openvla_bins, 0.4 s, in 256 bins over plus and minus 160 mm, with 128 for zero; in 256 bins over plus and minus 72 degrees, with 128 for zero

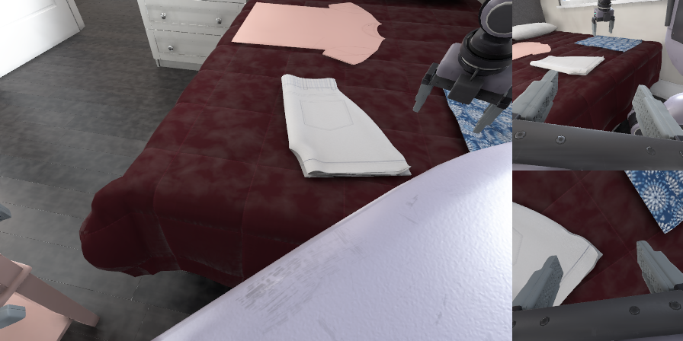R 355 -106 506, 21 45 87, 78 46 -43, 93. L -244 85 258, 87 -32 38, 46 81 -37, 94. Camera 467, 0 -67 -74

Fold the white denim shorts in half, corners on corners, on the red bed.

done
